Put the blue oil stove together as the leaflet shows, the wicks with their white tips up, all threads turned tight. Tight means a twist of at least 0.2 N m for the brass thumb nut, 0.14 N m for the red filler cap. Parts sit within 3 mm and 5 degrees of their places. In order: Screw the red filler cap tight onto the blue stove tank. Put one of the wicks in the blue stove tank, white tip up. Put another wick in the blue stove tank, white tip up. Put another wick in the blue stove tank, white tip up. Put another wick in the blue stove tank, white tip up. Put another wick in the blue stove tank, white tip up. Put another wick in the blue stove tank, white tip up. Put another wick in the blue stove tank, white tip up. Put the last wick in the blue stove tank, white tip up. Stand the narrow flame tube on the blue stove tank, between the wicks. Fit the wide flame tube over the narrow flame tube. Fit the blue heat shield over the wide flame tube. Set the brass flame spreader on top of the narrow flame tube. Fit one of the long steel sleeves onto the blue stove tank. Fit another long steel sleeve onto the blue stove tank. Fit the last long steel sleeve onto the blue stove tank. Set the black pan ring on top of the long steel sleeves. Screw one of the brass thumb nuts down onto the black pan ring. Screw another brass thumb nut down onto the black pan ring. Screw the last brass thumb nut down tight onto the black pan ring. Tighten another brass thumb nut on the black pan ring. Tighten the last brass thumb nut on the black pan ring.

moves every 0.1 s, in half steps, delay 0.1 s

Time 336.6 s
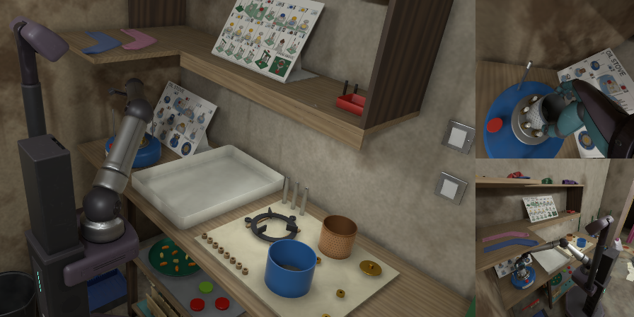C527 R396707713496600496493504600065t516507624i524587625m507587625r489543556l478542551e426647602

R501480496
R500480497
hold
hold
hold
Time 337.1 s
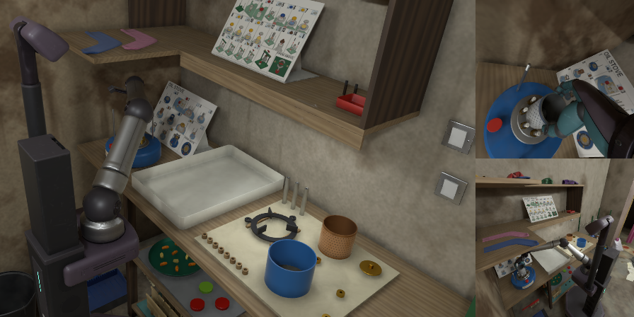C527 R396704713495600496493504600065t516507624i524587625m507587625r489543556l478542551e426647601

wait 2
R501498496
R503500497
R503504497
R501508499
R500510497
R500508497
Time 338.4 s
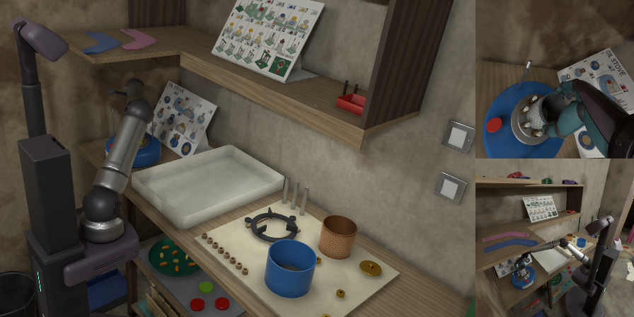C527 R397707713495600496493504600065t515507624i524587625m507587625r489543556l478542551e426647602

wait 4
Rt500517499i499492500m500492499
Rt500508500i500497500m500496500
Rt500499500i500501500m500501500
Rt500497500i500503500m500503500
Rt500496500i500505500m500504500
Rt500491500i500509500m500509500r500499502l500499501
Ri500507500r500498506l501498505
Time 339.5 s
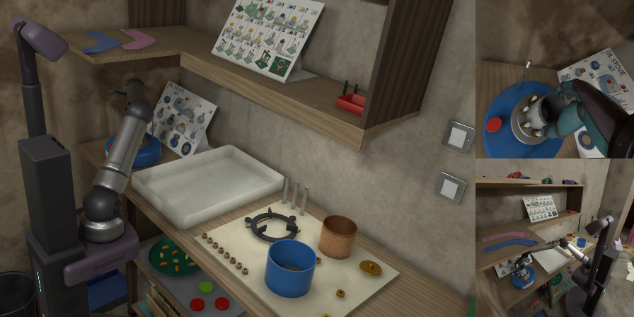C527 R397707713496600496493504600072t515503624i524590625m507590625r489543556l478542551e426647602

Rr500500505l500499503
Rt500499500r500499503l501498504
Rr500500502l501498503
R500496497r500500502
R500484497m499500500r500500502l501500502
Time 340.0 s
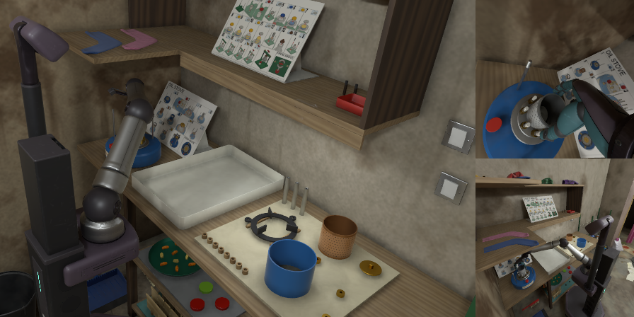C527 R397707713495600496493504600087t515496624i524597626m507598625r490541562l478539557e426647602

R500470497r500500502
R498458496r500500502
R498458496r500500502l500501501
R500468497
Rr500499501
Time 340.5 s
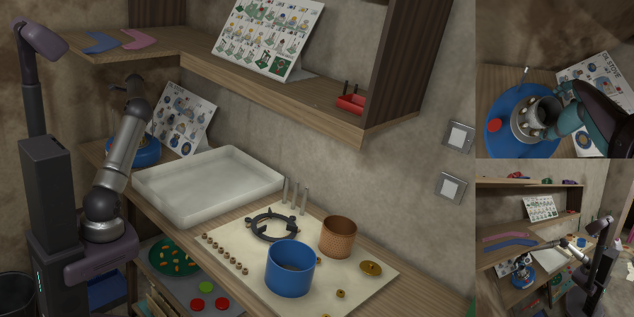C527 R396701713495600496493504600087t515496624i524597626m506598625r490541565l479539559e425646601

R501492496
hold
hold
hold
R510482490501502499500t500508500i500492500m500492500
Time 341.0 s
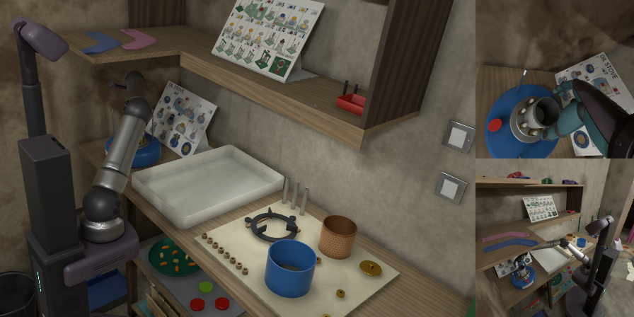C527 R397699713495600496493504600087t515496624i524597626m506598625r490540566l479539559e425646601

R525468479501504499500t500512500i500488500m500488500
R552458456503510497500t500511500i500489500m500488500
R576460437506512497500t500510500i500489500m500488500
R594468421507516496500t500510500i500489500m500488500
R602478415505516494500t500510500i500488500m500488500
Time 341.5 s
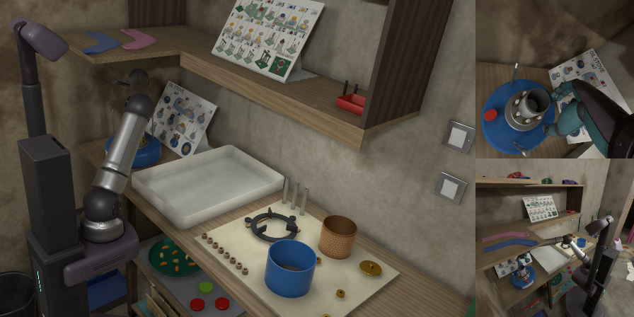C527 R406693706497600498499502600056t515511625i524581626m506581625r490540566l479539559e428639594

R605486412507518493500t500510500i500488500m500488500
R606490413507518493500t500509500i500494500m500495500
R606492410507520493500t500510500i500494500m500495500e511452406
R606496410507522493500t500502499i500497499m500498499
R606498410507522493500t501506498i499493498m500493498r500500498l500500499
